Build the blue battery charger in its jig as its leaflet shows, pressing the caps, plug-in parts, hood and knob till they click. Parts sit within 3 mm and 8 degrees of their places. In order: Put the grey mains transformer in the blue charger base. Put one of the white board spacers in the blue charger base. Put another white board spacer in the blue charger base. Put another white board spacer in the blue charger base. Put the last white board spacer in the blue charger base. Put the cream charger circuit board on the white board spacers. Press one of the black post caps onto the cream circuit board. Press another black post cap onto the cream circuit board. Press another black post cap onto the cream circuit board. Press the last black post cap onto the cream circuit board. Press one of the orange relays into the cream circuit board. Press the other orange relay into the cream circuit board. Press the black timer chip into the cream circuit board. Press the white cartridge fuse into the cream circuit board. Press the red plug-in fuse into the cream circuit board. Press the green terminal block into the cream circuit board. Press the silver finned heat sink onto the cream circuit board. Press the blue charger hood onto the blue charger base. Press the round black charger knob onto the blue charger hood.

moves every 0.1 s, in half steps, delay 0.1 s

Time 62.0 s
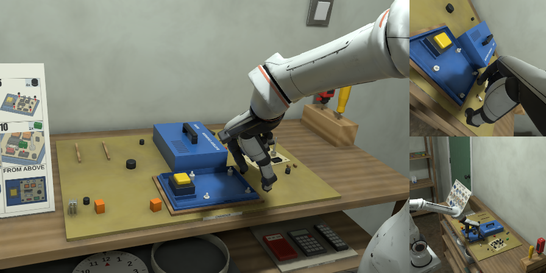C524 R544609450534593512455504589058t522512677i521620678m509562605r486558592l470555584e568509322

R513490546496480509500r500499502
R514490548496478509500t499498499
R514490548496478509500
R514490548496478509500t498500500
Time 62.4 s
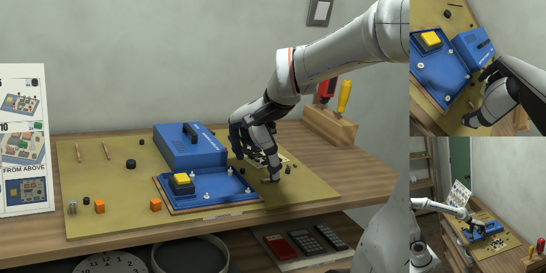C524 R546607461525596514440504580071t522503676i521629678m509562606r486557594l470555585e565508332

R514490548496478511500
R511490549494478510500
R511490549495478509500
R514490548495476509500
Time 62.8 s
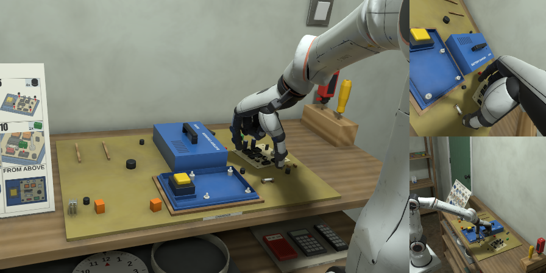C524 R548605472516598513427503568071t521503677i521629678m509562606r486557594l470555585e564508346

R514492548494476510500
R513492550493478508500
R513492550493480508500
R512490547493480508500
